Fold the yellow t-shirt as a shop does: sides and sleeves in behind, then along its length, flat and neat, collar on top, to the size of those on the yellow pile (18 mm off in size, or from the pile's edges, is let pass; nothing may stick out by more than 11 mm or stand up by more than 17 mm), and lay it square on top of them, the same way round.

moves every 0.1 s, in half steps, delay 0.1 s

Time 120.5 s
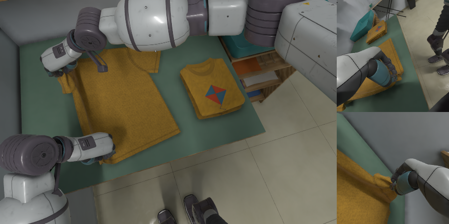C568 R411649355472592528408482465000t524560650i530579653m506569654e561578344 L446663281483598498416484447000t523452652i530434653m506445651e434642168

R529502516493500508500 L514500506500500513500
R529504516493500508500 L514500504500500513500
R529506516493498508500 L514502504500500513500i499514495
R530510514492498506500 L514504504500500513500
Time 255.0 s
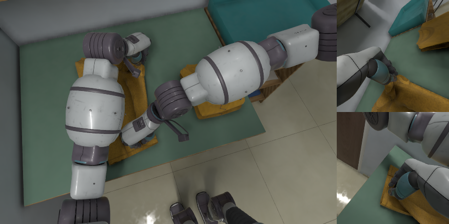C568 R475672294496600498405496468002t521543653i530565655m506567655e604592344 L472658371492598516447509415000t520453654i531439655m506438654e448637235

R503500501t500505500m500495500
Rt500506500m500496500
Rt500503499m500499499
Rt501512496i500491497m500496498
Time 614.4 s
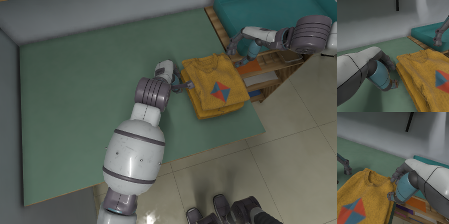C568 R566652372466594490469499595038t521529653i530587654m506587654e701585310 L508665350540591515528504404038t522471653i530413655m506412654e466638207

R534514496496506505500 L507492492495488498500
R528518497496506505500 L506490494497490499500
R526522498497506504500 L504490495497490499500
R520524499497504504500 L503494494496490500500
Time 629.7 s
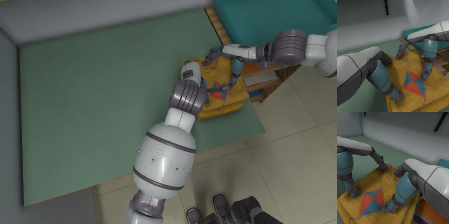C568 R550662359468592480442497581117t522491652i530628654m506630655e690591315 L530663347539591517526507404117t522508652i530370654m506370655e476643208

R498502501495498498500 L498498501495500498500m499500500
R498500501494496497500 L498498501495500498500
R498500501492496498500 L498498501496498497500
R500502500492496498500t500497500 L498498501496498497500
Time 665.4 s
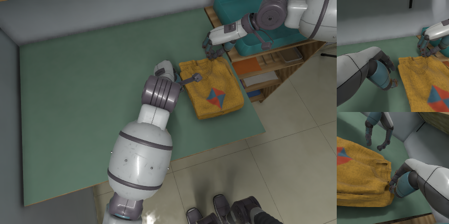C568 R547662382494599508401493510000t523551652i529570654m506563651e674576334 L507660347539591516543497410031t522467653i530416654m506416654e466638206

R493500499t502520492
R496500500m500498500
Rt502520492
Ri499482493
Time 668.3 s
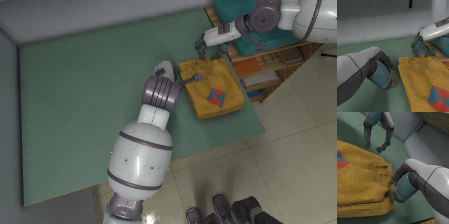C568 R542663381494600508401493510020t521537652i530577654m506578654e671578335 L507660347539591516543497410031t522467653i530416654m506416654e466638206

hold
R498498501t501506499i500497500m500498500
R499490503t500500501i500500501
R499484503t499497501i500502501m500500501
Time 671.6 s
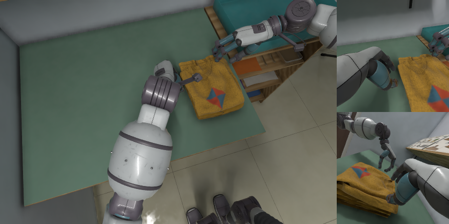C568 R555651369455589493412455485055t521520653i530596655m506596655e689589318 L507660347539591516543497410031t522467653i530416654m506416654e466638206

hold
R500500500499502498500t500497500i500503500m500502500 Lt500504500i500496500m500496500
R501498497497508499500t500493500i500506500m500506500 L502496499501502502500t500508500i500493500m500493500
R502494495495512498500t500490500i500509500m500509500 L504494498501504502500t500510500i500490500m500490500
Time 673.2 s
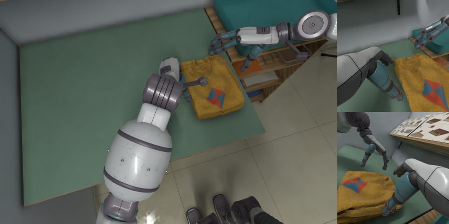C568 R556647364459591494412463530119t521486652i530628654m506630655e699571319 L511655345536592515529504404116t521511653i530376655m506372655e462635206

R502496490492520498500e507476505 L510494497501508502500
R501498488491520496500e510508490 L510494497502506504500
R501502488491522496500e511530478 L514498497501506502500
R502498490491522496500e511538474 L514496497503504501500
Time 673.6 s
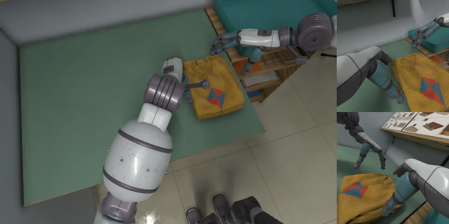C568 R556647362461592493416467544119t521486652i530628654m506631655e700569319 L513654344535593514525505403119t521514651i530371654m506370655e461635207

R502498492491522496500e510538472 L512496498
R502504490491522496500 L515502494
R499500489491522496500 L514496497
R501506488491522496500 L514500497
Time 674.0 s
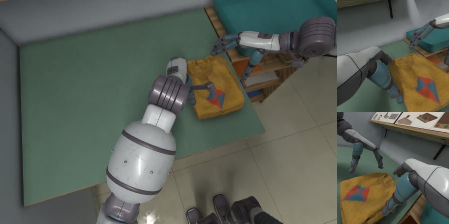C568 R557647360463593493425474561119t521486652i530628654m506631655e702579313 L517653343535593514523506403119t521514651i530371654m506370655e462635206

R501506488492522498500 L515500499
R501506488491522496500 L517500498
R501504488493520495500 L516498496
R499506489494520497500 L514498497
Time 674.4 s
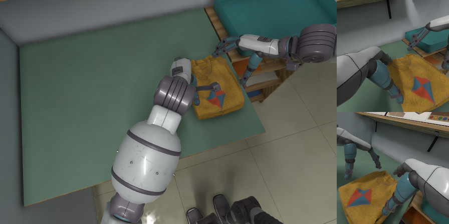C568 R557648358464593492434481573119t521486652i530628654m506631655e702584310 L520653343535593514523506403119t521514651i530371654m506370655e464636207

R499506489494518497500 L514500497
R499508489493518495500 L515502499
R499508489493518495500 L513500500
R499508489492516498500 L512500498
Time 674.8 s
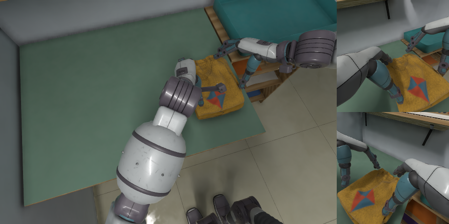C568 R557649355466594492445487583119t521486652i530628654m506631655e701589307 L523653342535593514523506403119t521514651i530371654m506370655e466637207

R499506489494514497500 L512500498
R500508491495514496500 L511500499
R500506491496514497500 L508500498
R499504494495510498500 L506500499
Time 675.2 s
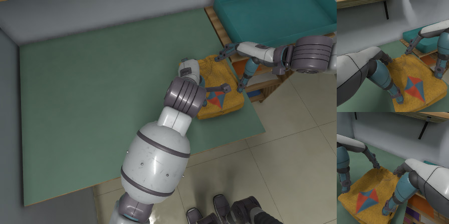C568 R557651353467594492457493590119t521486652i530628654m506631655e698594306 L526653342535593514523506403119t521514651i530371654m506370655e467638208

R500504496497504499500 L504500500
hold
hold
hold
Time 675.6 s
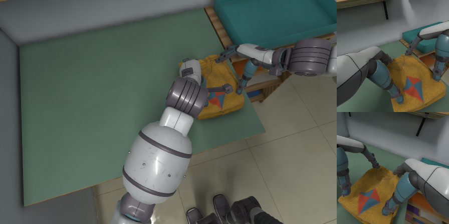C568 R557652352467594491460494591119t521486652i530628654m506631655e698595305 L527653342535593514523506403119t521514651i530371654m506370655e468638208

R497504499 L500504500
R497510499e497498504 L500510500
R500516500 L500514500
R501516502 L500516500
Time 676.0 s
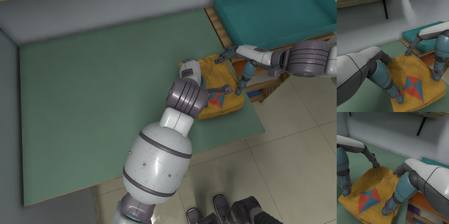C568 R556653352467594491459494591119t521486652i530628654m506631655e698595306 L527655342535593514523506403119t521514651i530371654m506370655e468639207

R499520498 L500518500
R500520500 L500518500
R500520500 L500516500
R500518500500498500500 L500518500
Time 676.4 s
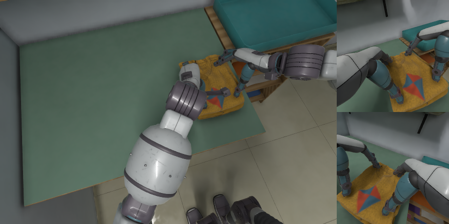C568 R557658352467594491459494591119t521486652i530628654m506631655e697597305 L527659342535593514523506403119t521514651i530371654m506370655e469639206

R500516500 L500516500
R500516500 L500514500
R500512500 L500510500
R500508500 L500508500
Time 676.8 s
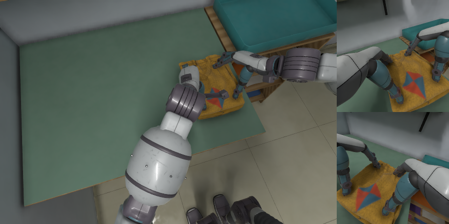C568 R556661352467594491458494591119t521486652i530628654m506631655e697598304 L527662342535593514523506403119t521514651i530371654m506370655e469640205

hold
R500502500500502500500 L501502502500502500500
R502500504
R503502505500502500500 L500500504
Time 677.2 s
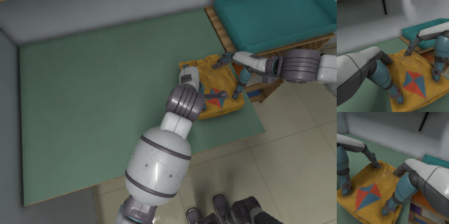C568 R557661352467594491459494591119t521486652i530628654m506631655e697598304 L527662342535593514522506403119t521514651i530371654m506370655e469639205

R504502507500502500500m500499499 L501500506
R504500507500504500500 L501500506t501500500
R502500508 L501502506
R502500508500502500500 L499502507
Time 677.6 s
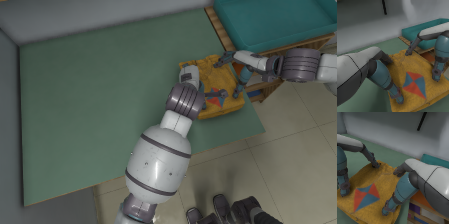C568 R557661354467594492461494592119t522486652i530628654m506630654e697598304 L527662343535593514522506403119t522515651i530371654m506370655e470639206

R505500509 L499500507500502500500t500501499
R504500507500502500500 L501500506t499502499
R503500505m500501501 L500500504t499503498
R503502505 L500500504
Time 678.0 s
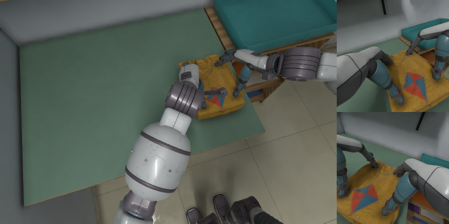C568 R558661355467594492462495592119t522486652i530628654m506630654e697598304 L527662344535593513521506402119t522517650i530371654m506370655e469639207

Lt499501499
Lt499499502
Lt500497503
Lt500496503
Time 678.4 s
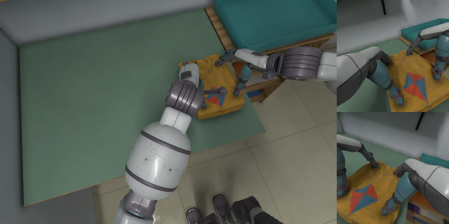C568 R558661356467594492462494592119t522486652i530628654m506630655e697598304 L527662345535593513521506402119t521517651i530371654m506370655e470639208

R500500500m499501500 Lt501496502
hold
Lt500497501
hold
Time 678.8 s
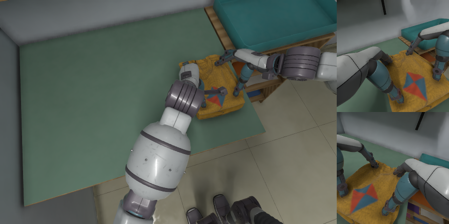C568 R558661355467594492462494592119t522486652i530628654m505631655e697598304 L527662345535593513521506402119t522514652i530371654m506370655e469639208

Rt499501500
R500498500
R499492498
R499488498
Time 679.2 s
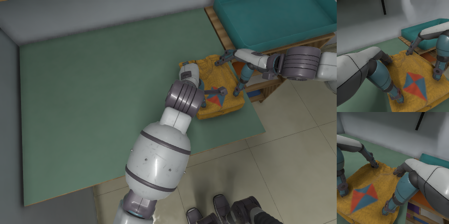C568 R558661355467594492462494592119t521487652i530628654m505631655e697598304 L527662345535593513521506402119t522513652i530371654m506370655e469639208

R498486496502498499500m501500499
R497486495t500499500m501499500
R496490493501498502500
R494494492501496502500 Lt499499500
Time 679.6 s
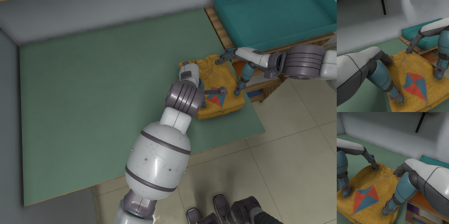C568 R558658354467594493461493592119t521486652i530628654m506630655e698597304 L527662345535593513521506402119t522513652i530371654m506370655e469639208

R492498489500494500500
R491500487500494500500
R489504488500494500500 Lt499500500
R490504490499494498500
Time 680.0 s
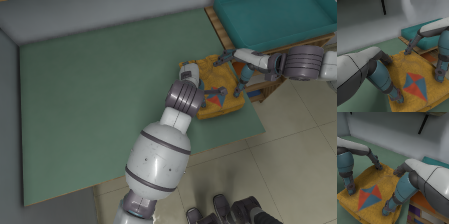C568 R556658352467594492458493590119t521486652i530628654m506630655e697597304 L527662345535593513521506402119t521513652i530371654m506370655e469639208

R494504492497494499500
R495508496
R499512498497500499500 L500502500497500499500t500499500
R500512500497500499500e497496506
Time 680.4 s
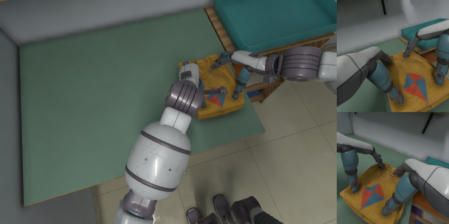C568 R555659350468594489455495589119t521486652i530628654m506630655e696597305 L527662345535593513521506402119t521514652i530371654m506370655e469639208

R498512501497498499500
R498512501 L500502500497500499500
hold
L501500502500500500500
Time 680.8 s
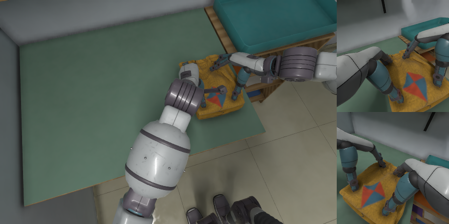C568 R554661350468594488454496589119t521486652i530628654m506630655e695597306 L527662345536593511521503402119t521513652i530371654m506370655e469639209

hold
Rm499500499
Rt501501500
Rm499500500
hold
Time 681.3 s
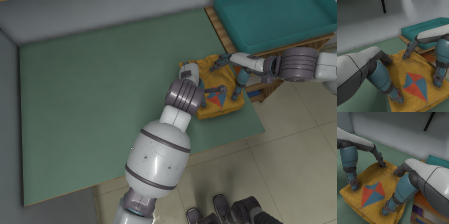C568 R554661350468594488454496589119t522486652i530628654m506630654e695597306 L527662345536593511521504402119t521513652i530371654m506370655e469639209

Lt500499500
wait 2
Rt499501500 Lt500498500m501500500
R501502502 Lt500496501
Lt500496501
R502502504500502500500m499499501 L502502504500502500500
R505502504500504500500 L503502505t500498500
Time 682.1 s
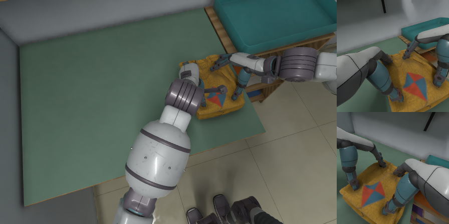C568 R555661350468594488454496589119t522487651i530628654m506631654e696597306 L527662345536593511521504402119t522511652i530371654m506370655e469639209

R506502506497504499500 L503500505500502500500
R506502506497504499500 L503500505500502500500m499500500
R504502507500504500500t500503500 L503500505500502500500t500499500
R504502507500504500500t500505501m498500500 L504502507500502500500
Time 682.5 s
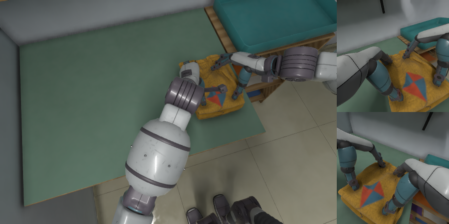C568 R555661351468594488456497590119t521487651i530628654m506630655e696597306 L528662345536593511520504402119t522510652i530371654m506370655e469639210

R505502509500504500500 L504500507500502500500
R505502509500504500500 L504500507500502500500
R504502507499504498500 L503500505
R506502506499504498500t500502500 L503500505500502500500
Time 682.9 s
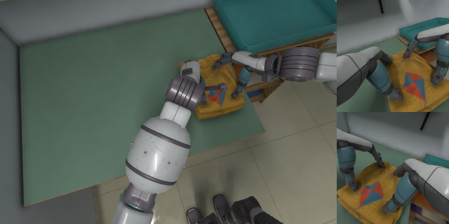C568 R556661352467594489458496591118t522491652i530628654m506630655e696598305 L528662347536593510518504402118t522509652i530371654m505370654e469639212

Rt500501500m498500499
R502502504498502501500
hold
hold
